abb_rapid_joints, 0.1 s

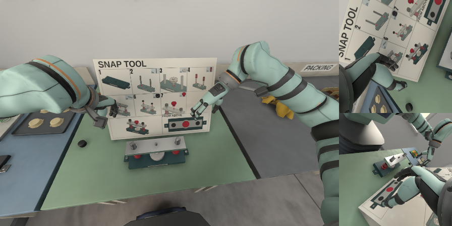R joints 68 69 -30 108 150 -105 -16, 463 -192 932, 0 0 -100, -24 97 0, 67, tips 12 -1 104, 18 79 106, 4 79 105. L joints 93 66 -56 129 108 -112 93, 475 140 933, -6 23 -97, -92 37 15, 43, tips 13 -11 105, 18 -66 105, 4 -67 106. Torso joints 138. Base. Camera 223 -14 1241, 64 -13 -76, -15 -99 4
T_ROB_R: MoveAbsJ [67.7,69.1,-30.1,108.2,149.8,-105.2,-15.8], vmax, fine, tool0;
T_ROB_R: g_MoveTo 66.6;
T_ROB_R: Set_thumb [12.2,-0.6,104.5];
T_ROB_R: Set_index [18.1,78.6,105.5];
T_ROB_R: Set_middle [3.6,78.5,105.1];
T_ROB_L: MoveAbsJ [93.0,65.9,-56.0,129.2,108.3,-112.4,93.2], vmax, fine, tool0;
T_ROB_L: g_MoveTo 42.6;
T_ROB_L: Set_thumb [13.1,-11.5,104.7];
T_ROB_L: Set_index [17.8,-66.0,105.3];
T_ROB_L: Set_middle [3.8,-67.5,105.6];
Set_torso [138.3];
Set_base [0.0,0.0,0.0];

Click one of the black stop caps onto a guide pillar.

T_ROB_R: MoveAbsJ [67.8,69.1,-30.1,108.2,149.8,-105.3,-15.7], vmax, fine, tool0;
T_ROB_R: g_MoveTo 67.2;
T_ROB_R: Set_thumb [12.3,-0.8,104.5];
T_ROB_R: Set_index [18.1,78.8,105.5];
T_ROB_R: Set_middle [3.6,78.9,105.2];
T_ROB_L: MoveAbsJ [76.1,78.3,-43.7,134.1,99.4,-96.0,74.3], vmax, fine, tool0;
T_ROB_L: g_MoveTo 43.2;
T_ROB_L: Set_index [17.6,-67.4,105.3];
T_ROB_L: Set_middle [3.9,-67.2,105.5];
Set_base [0.2,0.2,0.0];
